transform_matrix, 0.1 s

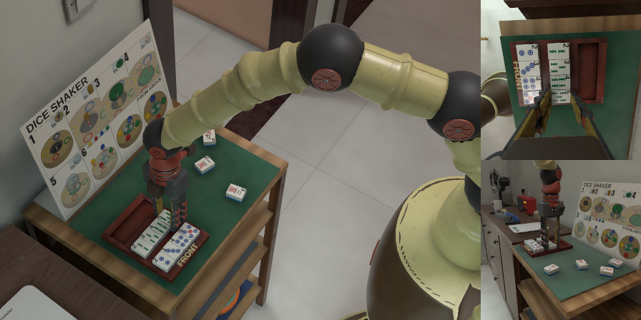R 664 146 48, 0 0 -100, 99 -15 0, 41. Camera 197 887 1396, 23 -56 -79, -90 -42 4
matrix: 0.153 0.988 0.004 0.664 0.988 -0.153 0.004 0.146 0.005 0.003 -1.000 0.048; gripper: 0.041

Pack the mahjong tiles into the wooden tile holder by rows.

matrix: 0.154 0.988 0.004 0.664 0.988 -0.154 0.004 0.146 0.004 0.003 -1.000 0.047; gripper: 0.056
